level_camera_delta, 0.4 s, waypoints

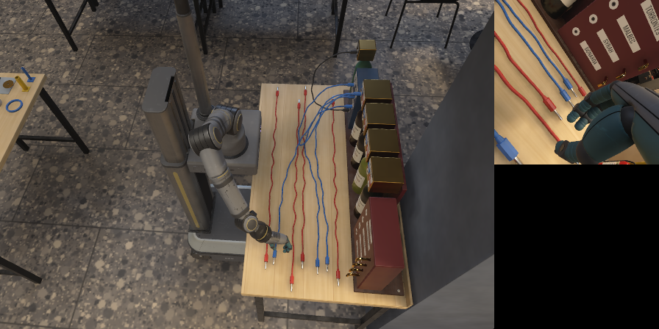R 47 1368 475, 3 98 -18, 100 -5 -8, 25, tips 13 21 104, 18 58 105, 3 58 105. Base. Camera 1476, -5 85 52, 100 5 0

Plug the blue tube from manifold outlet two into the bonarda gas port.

R462526498505508505499t500500500i500500500m500499500 B500500500
